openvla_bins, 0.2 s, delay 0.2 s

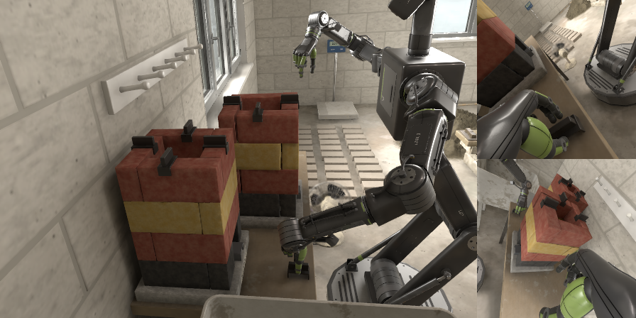R 285 -362 1486, 7 89 44, -68 37 -63, 44, tips 15 6 125, 15 87 125, 6 44 74, -10 40 66, -21 39 59. L 181 318 1072, 6 90 44, -18 44 -88, 30, tips 15 -24 125, 23 -69 125, 7 -69 125, -10 -41 66, -22 -39 60. Base. Camera 813, -7 -89 -44

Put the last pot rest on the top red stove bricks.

128 128 128 128 128 128 118 128 128 128 128 128 128 128 128 128 128 128 128 128 128 128 128 128 128 128 128 128 40 128 126 128 128 131 128 128 131 128 128 128 128 128 128 128 128 128 128
